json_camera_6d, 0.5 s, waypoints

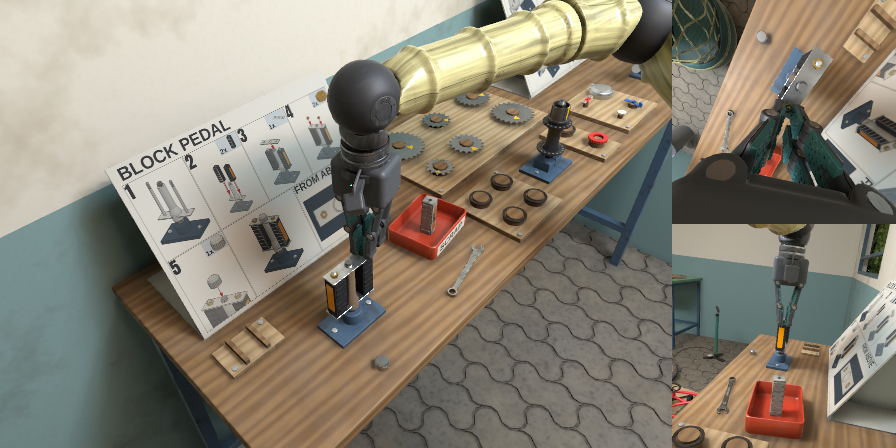R 47 21 756, 6 74 67, -86 -30 41, 9. Camera 667, -6 -75 -66
{"arm": {"position": [0.047, 0.021, 0.756], "rotation": [-0.508, 0.600, -0.618, -0.859, -0.301, 0.414], "gripper": 0.009}}

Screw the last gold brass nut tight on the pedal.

{"arm": {"position": [0.055, 0.033, 0.745], "rotation": [-0.997, 0.075, 0.016, -0.038, -0.664, 0.747], "gripper": 0.006}}
